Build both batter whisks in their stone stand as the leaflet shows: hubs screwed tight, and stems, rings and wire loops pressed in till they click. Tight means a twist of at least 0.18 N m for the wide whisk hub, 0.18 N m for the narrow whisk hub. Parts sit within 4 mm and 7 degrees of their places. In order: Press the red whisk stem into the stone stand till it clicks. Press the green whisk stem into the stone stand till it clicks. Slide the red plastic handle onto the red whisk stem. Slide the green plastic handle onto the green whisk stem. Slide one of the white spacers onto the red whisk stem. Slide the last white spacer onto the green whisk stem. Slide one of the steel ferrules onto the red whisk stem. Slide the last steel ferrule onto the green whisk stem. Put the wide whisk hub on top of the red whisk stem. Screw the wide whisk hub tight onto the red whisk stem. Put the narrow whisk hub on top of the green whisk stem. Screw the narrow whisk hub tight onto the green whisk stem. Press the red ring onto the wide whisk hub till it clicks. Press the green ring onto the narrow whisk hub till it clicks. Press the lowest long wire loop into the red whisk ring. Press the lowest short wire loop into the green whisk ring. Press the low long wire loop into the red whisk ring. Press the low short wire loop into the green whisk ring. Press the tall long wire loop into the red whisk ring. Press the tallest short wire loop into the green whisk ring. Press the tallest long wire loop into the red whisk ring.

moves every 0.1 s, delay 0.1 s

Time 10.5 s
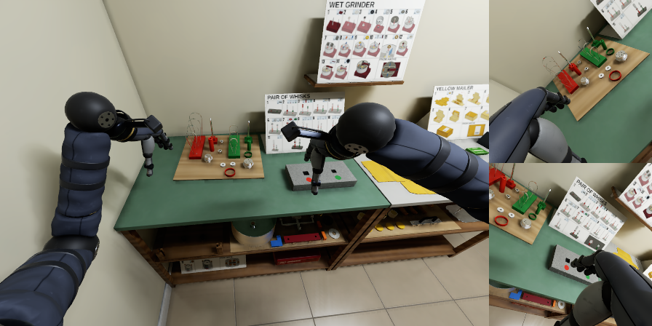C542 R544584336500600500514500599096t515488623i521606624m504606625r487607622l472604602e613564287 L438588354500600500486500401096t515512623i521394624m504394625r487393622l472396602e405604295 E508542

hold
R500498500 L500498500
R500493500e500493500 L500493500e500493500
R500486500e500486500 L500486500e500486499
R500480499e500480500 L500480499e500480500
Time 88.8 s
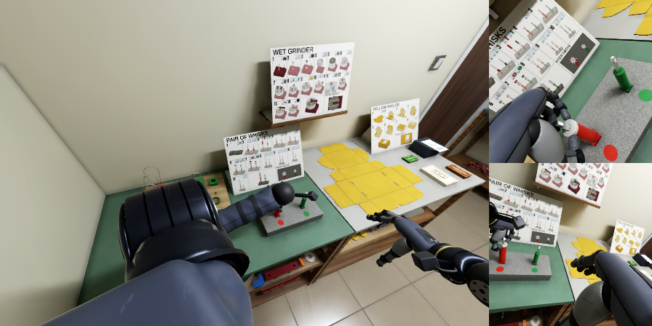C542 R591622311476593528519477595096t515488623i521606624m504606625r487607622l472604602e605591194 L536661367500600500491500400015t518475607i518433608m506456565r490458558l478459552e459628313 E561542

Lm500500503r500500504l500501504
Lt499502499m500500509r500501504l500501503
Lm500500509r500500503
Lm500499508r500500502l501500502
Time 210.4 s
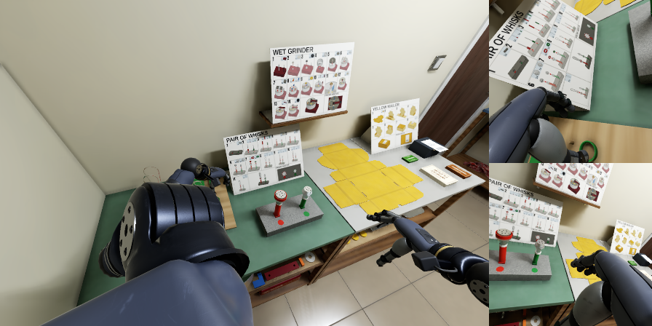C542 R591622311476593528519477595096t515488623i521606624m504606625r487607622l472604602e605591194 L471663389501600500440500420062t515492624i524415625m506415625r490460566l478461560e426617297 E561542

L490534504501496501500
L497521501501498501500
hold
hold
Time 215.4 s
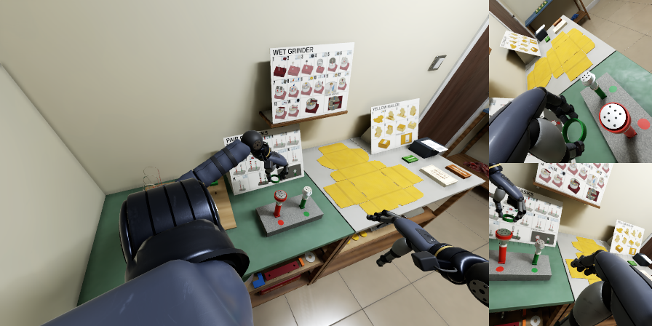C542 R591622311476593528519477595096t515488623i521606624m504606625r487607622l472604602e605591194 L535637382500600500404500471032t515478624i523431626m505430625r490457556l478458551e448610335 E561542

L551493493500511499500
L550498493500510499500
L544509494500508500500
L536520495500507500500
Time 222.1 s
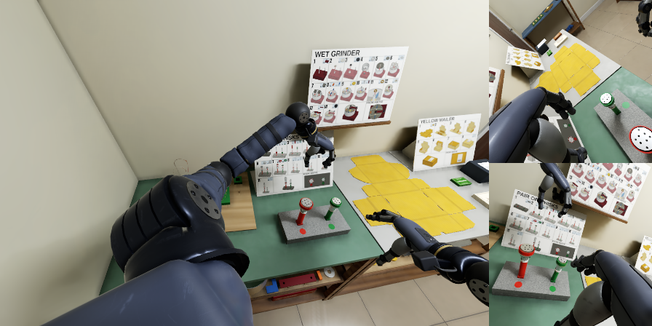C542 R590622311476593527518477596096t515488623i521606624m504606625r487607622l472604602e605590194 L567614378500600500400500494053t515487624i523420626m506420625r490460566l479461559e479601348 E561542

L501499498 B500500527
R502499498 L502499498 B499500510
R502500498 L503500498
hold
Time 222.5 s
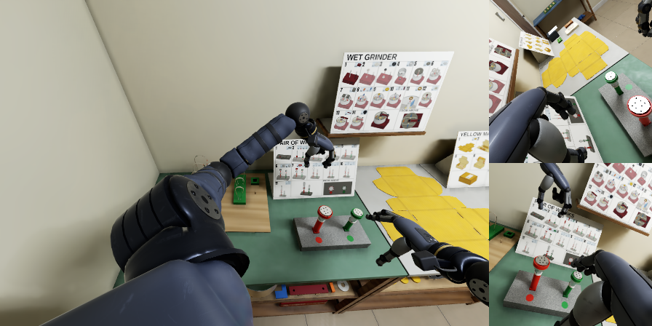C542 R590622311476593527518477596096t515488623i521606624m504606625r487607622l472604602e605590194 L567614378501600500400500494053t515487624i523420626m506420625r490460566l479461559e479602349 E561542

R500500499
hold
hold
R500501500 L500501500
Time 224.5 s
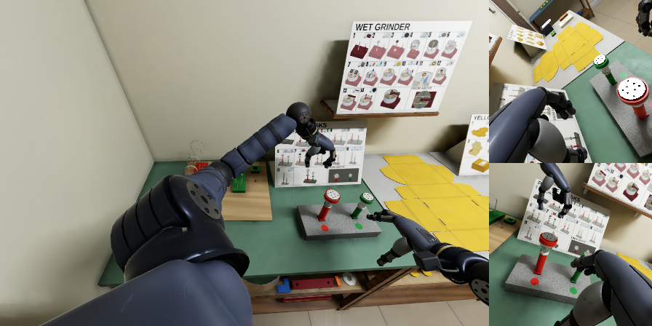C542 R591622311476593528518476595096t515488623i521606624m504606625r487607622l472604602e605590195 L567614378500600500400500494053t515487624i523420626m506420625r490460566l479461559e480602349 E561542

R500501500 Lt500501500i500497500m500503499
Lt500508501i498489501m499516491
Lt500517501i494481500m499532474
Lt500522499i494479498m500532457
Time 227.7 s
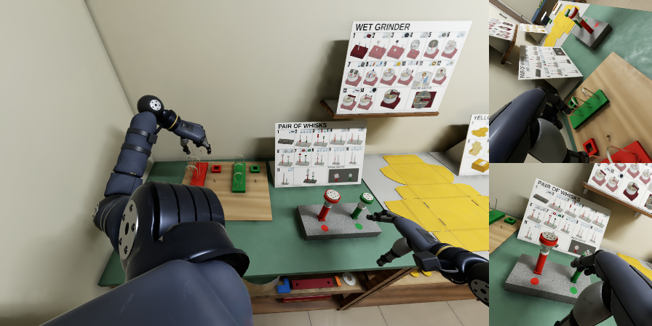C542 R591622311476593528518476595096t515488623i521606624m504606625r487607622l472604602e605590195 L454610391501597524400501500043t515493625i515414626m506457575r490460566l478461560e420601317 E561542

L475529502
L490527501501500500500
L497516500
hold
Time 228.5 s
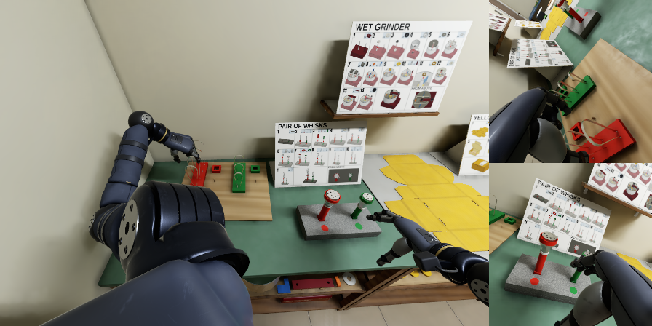C542 R591622311476593528518476595096t515488623i521606624m504606625r487607622l472604602e605590195 L444622392500597526400500500043t515493625i515414626m506457575r490460566l478461560e419604311 E561542

L501521499
L501523499
L500520500
L500515500
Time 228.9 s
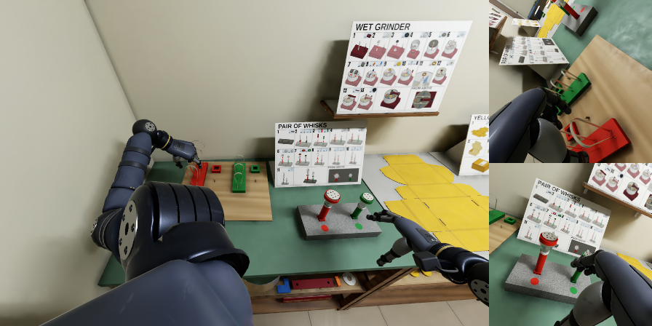C542 R591622311476593528518477595096t515488623i521606624m504606625r487607622l472604602e605590194 L444631392500597526400500500043t515493625i515414626m506457575r490460566l478461560e420607309 E561542

L500510500
L500505500
hold
L500500499
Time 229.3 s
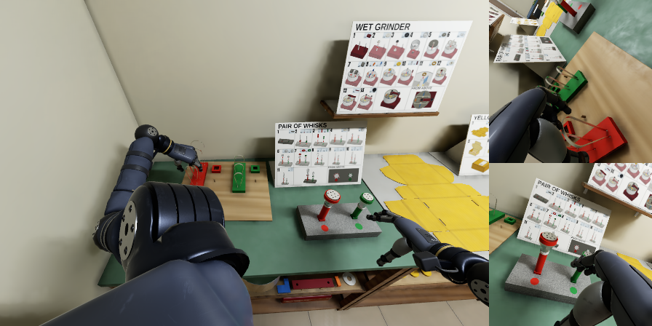C542 R591622311476593528518477595096t515488623i521606624m504606625r487607622l472604602e605590194 L444634392500597526400500500043t515493625i515414626m506457575r490460566l478461560e421608308 E561542

hold
hold
hold
L500500499
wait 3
Lt500492500i500509500
Lt500490500i500510500
Lt500495500i500505500
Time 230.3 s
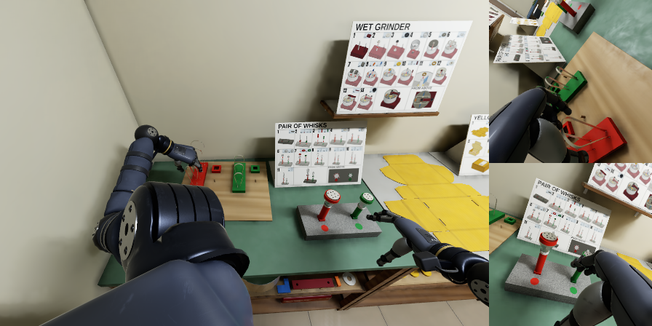C542 R591622311476593528518477595096t515488623i521606624m504606625r487607622l472604602e605590194 L444635391500597526400500500037t515490625i515418626m506457575r490460566l478461560e421608308 E561542

Lt500497499i500502499m500500499r500500499l501500499
Lt501493499i501507499m500500497r500500497l501500497
Lt501490499i501510499
L500497500m500500497r500500497l501500497
L500493500t500488499i500512499m500500497r500500497l501500497
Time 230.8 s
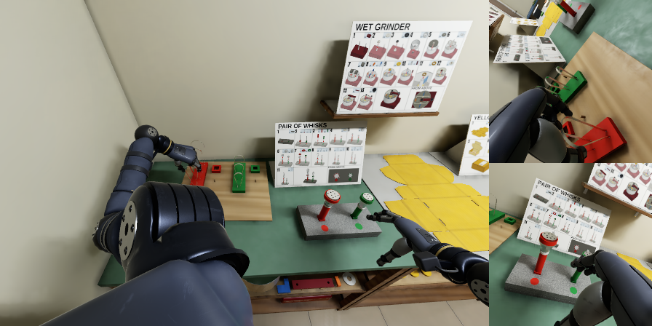C542 R591622311476593528518477595096t515488623i521606624m504606625r487607622l472604602e605590194 L444635391500597526400500500032t515486624i516421625m506456572r490460564l479461558e421608308 E561542

L500489499m500500497r500500497
L500485499i501512498m500500497r500500497l500500498
L500483500t501487498m500500497r500500497l500500498
L500482500
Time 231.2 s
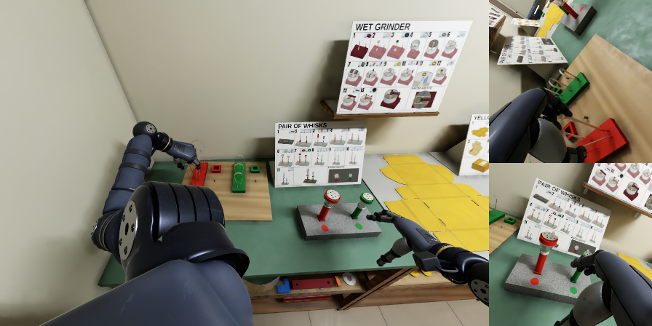C542 R591622311476593528518477595096t515488623i521606624m504606625r487607622l472604602e605590194 L444630391500597526400500500032t515486625i515422625m506456569r490460560l479461555e420607309 E561542

L500487500m500500497r500499498l500499498
hold
Lm500500497r499499498
hold
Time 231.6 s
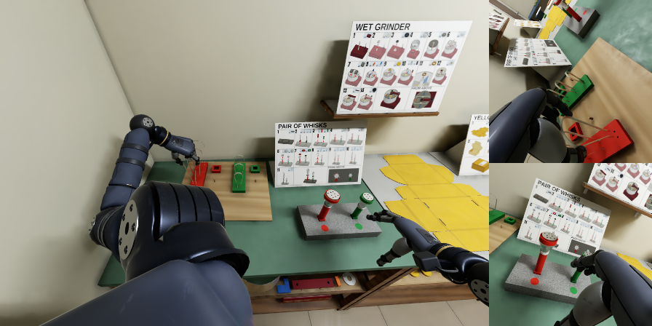C542 R591622311476593528518477595096t515488623i521606624m504606625r487607622l472604602e605590194 L444625391500597526400500500031t515485624i515422625m506456565r491460558l479460552e420605310 E561542

Lm500499498r499499499l500499499
L507493498
L517483495500499500500
L529477491500497500500t500488499r500498499l500499499
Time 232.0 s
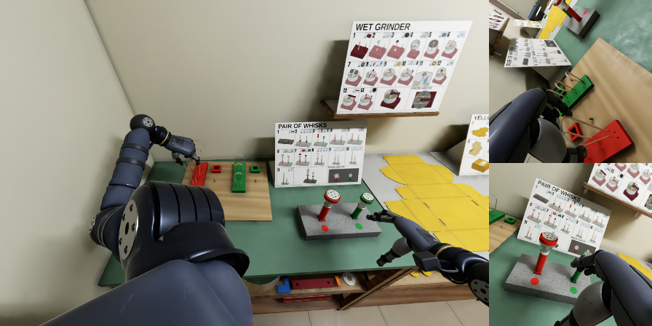C542 R591622311476593528518477595096t515488623i521606624m504606625r487607622l472604602e605590194 L445624391500597526400500500032t515485624i515422625m506456563r490459557l478459551e420605310 E561542

L540475487500496500500
L546477485500496500500
L547478485500495500500
L547480485500495499500
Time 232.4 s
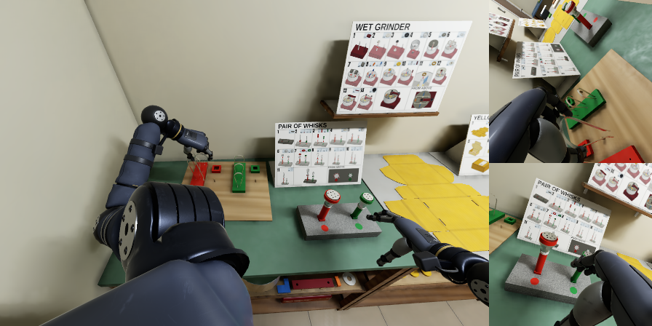C542 R591622311476593528518477595096t515488623i521606624m504606625r487607622l472604602e605590195 L461614386498597526400499495032t515486624i515422625m506455563r490457556l478458551e421606311 E561542

L547481484500495499500
L548481484500495499500
L549481484500494499500
L549482484500494500500
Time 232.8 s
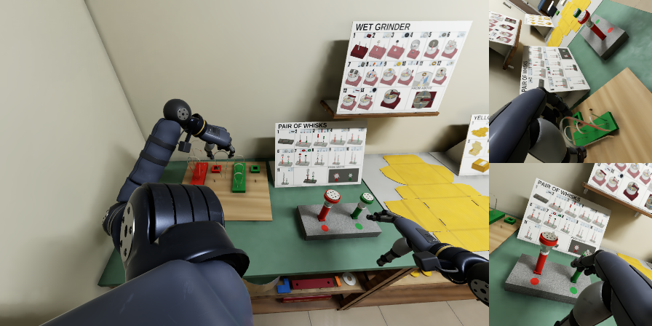C542 R591622311476593527518477595096t515488623i521606624m504606625r487607622l472604602e605590195 L482605379496597526401500487032t514486625i515422625m506455563r490457556l478458551e424606316 E561542

L548482484500494500500
L548482484500494499500
L548481483499494499500
L549481483499494499500
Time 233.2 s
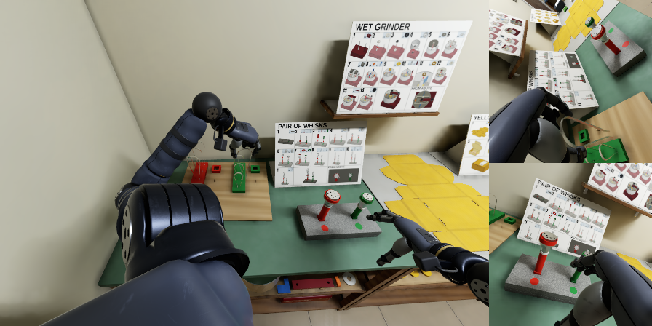C542 R591622311476593528518477595096t515488623i521606624m504606625r487607622l472604602e605590194 L503597372494596526402499478032t514486625i515422625m506455563r490457556l478458551e428600329 E561542

L549481484500494499500
L549481484500494499500
L548481484500495499500
L546482484500495499500
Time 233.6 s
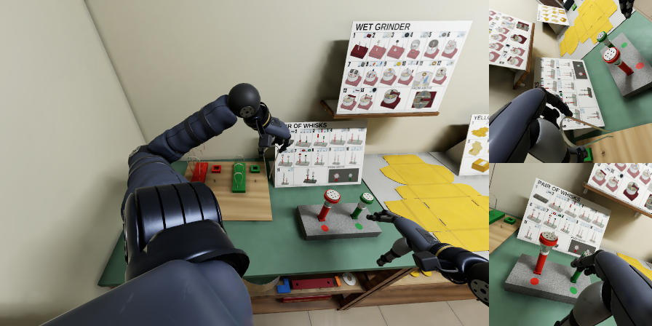C542 R591622311476593527518477595096t515488623i521606624m504606625r487607622l472604602e605590194 L525589365491597525405499469032t514486625i515422625m506455563r490457556l478458551e436580348 E561542

L543483486500494499500
L544483486500494499500e536401508
L547484484499495499500t502487499e549417500
L551487482499496499500
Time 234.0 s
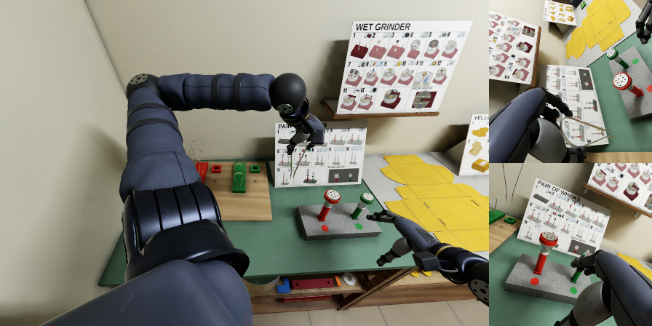C542 R591622311476593528518477595096t515488623i521606624m504606625r487607622l472604602e605590194 L544582359489596525408500461032t514486625i515422625m506455563r490457556l478458551e448537357 E561542

L552489483500496499500
L550496484500496499500
L545509485499497499500
L533520488499498499500
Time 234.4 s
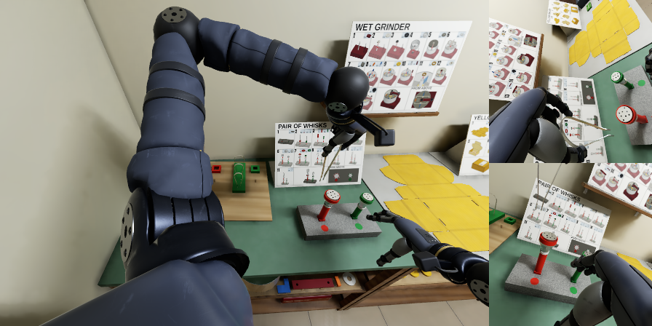C542 R591622311476593528518477595096t515488623i521606624m504606625r487607622l472604602e605590195 L566578351487596524411499455032t515486625i515422625m506455563r490457556l478458551e474513353 E561542

L516525495
L504520499
L499510500
L499502500500500499500
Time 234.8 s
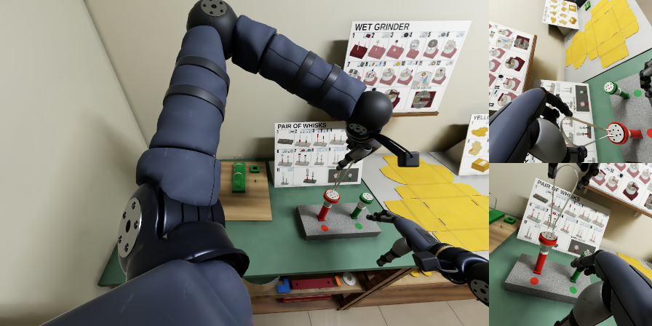C542 R590622311476593527518477595096t515488623i521606624m504606625r487607622l472604602e605590194 L574587348487597523412499453032t516486625i515422625m506455563r490457556l478458551e487511351 E561542

hold
hold
L501501498
L502502496500501500500
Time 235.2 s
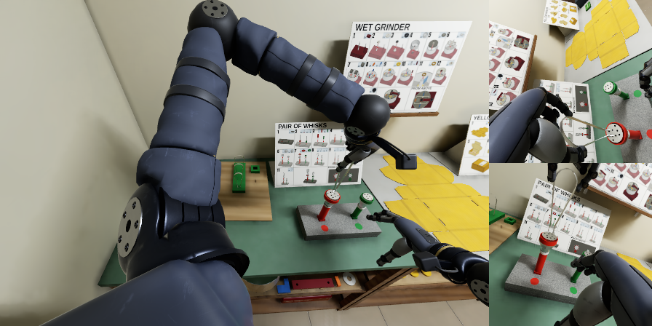C542 R591622311476593528518476595096t515488623i521606624m504606625r487607622l472604602e605590195 L574588348488597523412500453032t516486625i515422625m506455563r490457556l478458551e487512352 E561542

L501502497t500487498
L500503498
L500503499
L500503500
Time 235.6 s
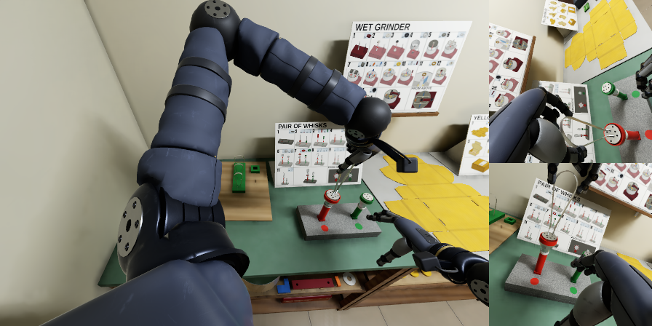C542 R591622311476593528518476595096t515488623i521606624m504606625r487607622l472604602e605590195 L575589347488597523411500454032t515485625i515422625m506455563r490457556l478458551e488512352 E561542

L500503500
L500503500
L500503500
L500504500
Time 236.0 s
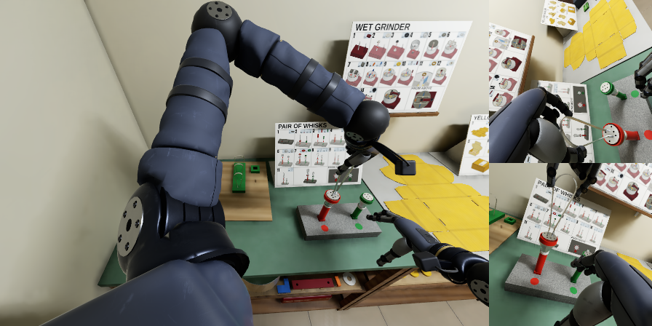C542 R591622311476593528518477595096t515488623i521606624m504606625r487607622l472604602e605590194 L575590347488597523411500454032t515485625i515422625m506455563r490457556l478458551e489512352 E561542

hold
hold
hold
L499499500
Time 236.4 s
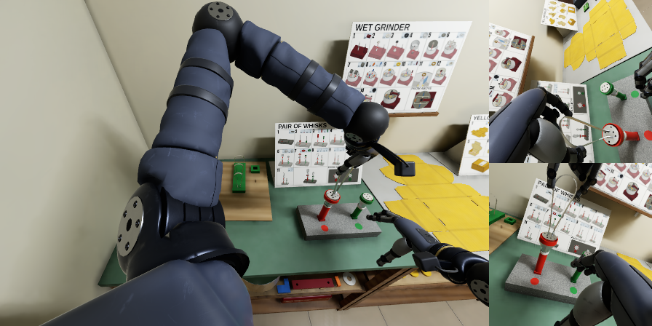C542 R591622311476593528518476595096t515488623i521606624m504606625r487607622l472604602e605591195 L575591347488597523411500454031t514485624i515422625m506455563r490457556l478458551e489513352 E561542

L499495500
L499492500
L500491500
L500494500
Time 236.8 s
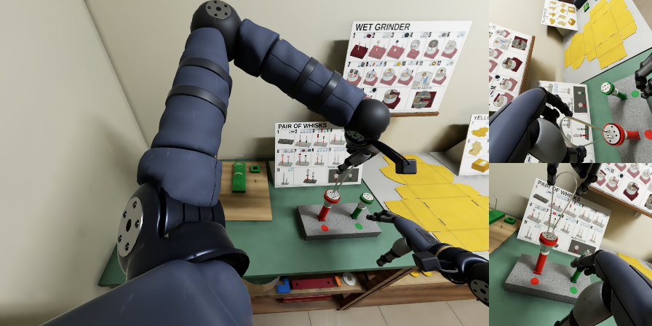C542 R591622311476593528518477595096t515488623i521606624m504606625r487607622l472604602e605590194 L575589347488597523411500454031t515485624i515422625m506455563r490457556l478458551e488512351 E561542

hold
hold
hold
L501502500
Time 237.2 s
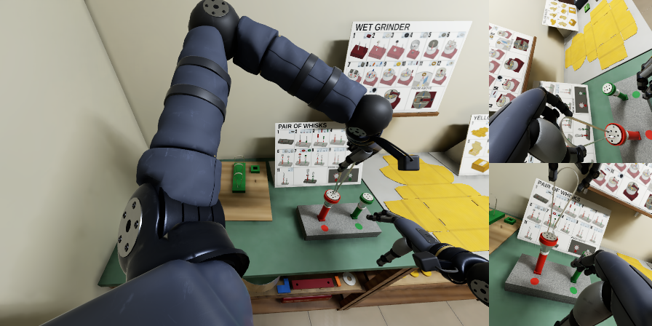C542 R591622311476593528518477595096t515488623i521606624m504606625r487607622l472604602e605590195 L575587347488597523411500454031t515485624i515422625m506455563r490457556l478458551e488511351 E561542

L501504500500501500500
L501505500
L501505501
L500504500
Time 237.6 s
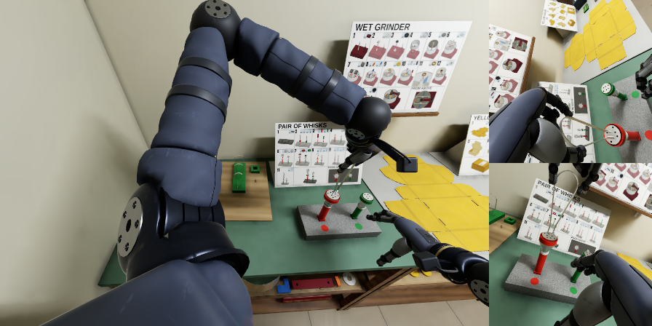C542 R591622311476593528518476595096t515488623i521606624m504606625r487607622l472604602e605590195 L575589347488597523411500455030t515484624i515422625m506455563r490457556l478458551e488512352 E561542

L500503500
L500503500
L500504500
hold
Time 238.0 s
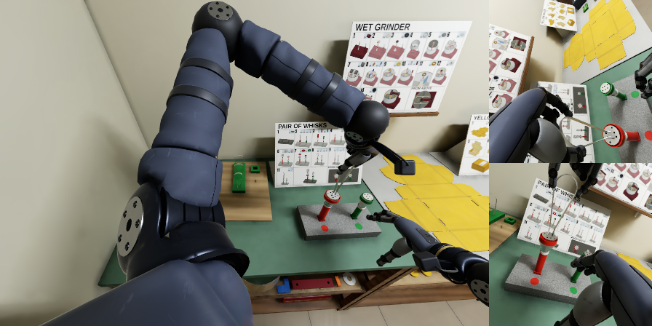C542 R591622311476593528518476595096t515488623i521606624m504606625r487607622l472604602e605590195 L576590347488597523411500455030t515484624i515423625m506455563r490457556l478458551e489512352 E561542

hold
hold
L499505500
L499509500
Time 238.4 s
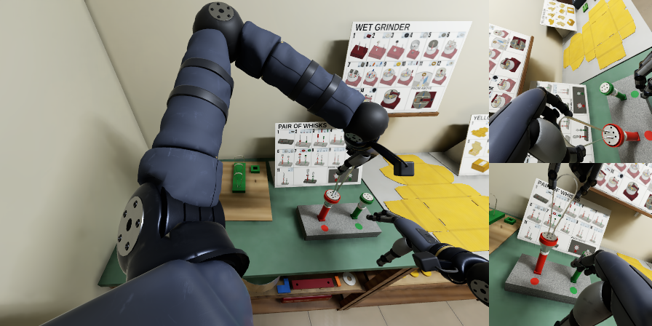C542 R591622311476593528518476595096t515488623i521606624m504606625r487607622l472604602e605591195 L576591347488597523411500455030t514484624i515423625m506455563r490457556l478458551e489513352 E561542

L500511500e502507504
L500513500
L499517501
L498521502
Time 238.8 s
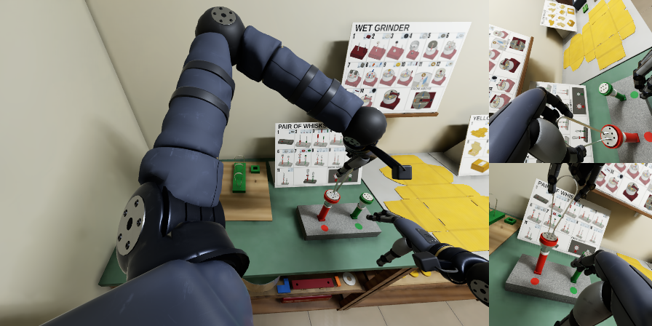C542 R591622311476593528518476595096t515488623i521606624m504606625r487607622l472604602e606591195 L576593347489597524411501455030t515485624i516425625m506455561r490457556l478458551e490514353 E561542

L497523502
L497525504
L496525505m500500504
L495524505
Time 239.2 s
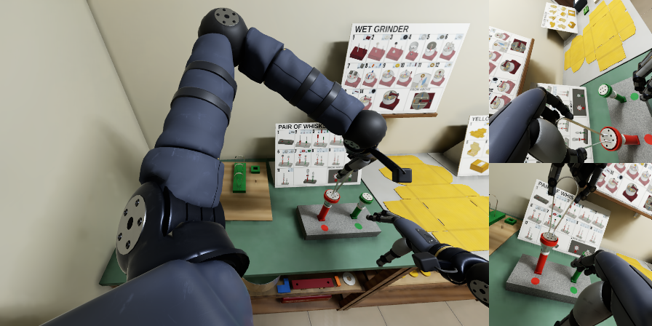C542 R591622311476593528518476595096t515488623i521606624m504606625r487607622l472604602e606591196 L578593347491596525411503455032t514488624i516428624m506455559r490457556l478458551e492515354 E561542

L495519505
L495513505
L496510505
L497507504
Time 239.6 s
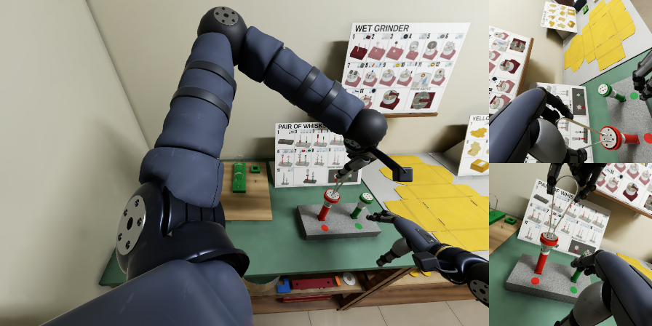C542 R591622311476593528518476595096t515488623i521606624m504606625r487607622l472604602e606591195 L577593347490596524411502455032t514488624i516427625m506455559r490457556l478458551e491514353 E561542

hold
Lt501486498
hold
hold
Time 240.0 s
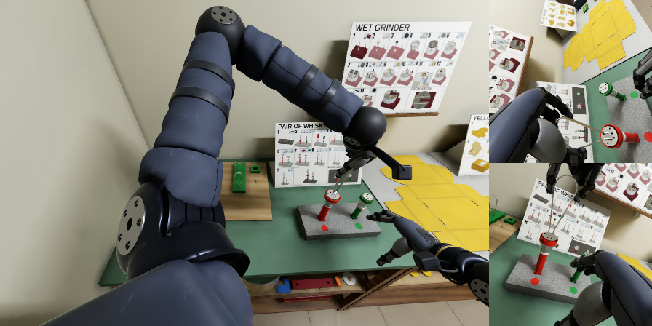C542 R591622311476593528518476595096t515488623i521606624m504606625r487607622l472604602e605591195 L576593347489597524411501455032t515487624i516426625m506454560r490457556l478458551e490514353 E561542

L498504502
L498502501
L499504501
L499506500
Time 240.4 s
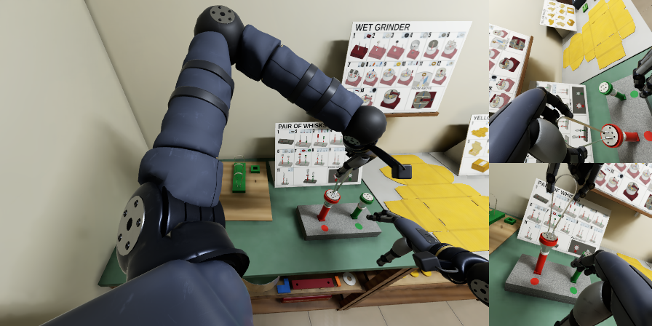C542 R591622311476593528518476595096t515488623i521606624m504606625r487607622l472604602e605590195 L576592347489597523411500455032t516487624i516425625m506454561r490457556l478458551e489514352 E561542

L499509500
L499512501
L499517502t499487499i501509499
L498522502t500486499i500508499
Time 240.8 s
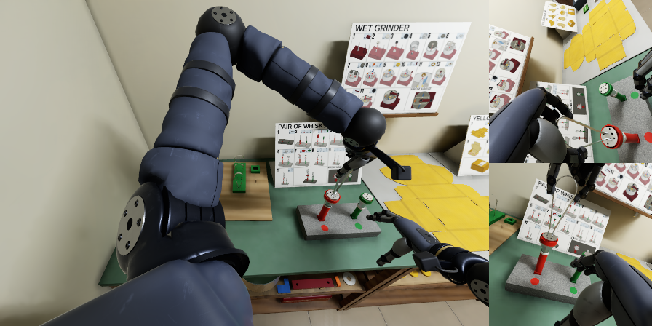C542 R591622311476593528518476595096t515488623i521606624m504606625r487607622l472604602e606591195 L577593348490597524411502455032t516487624i516426625m506454560r490457556l478458551e490514353 E561542

L497526502
L497528503
L496528505
L495527506
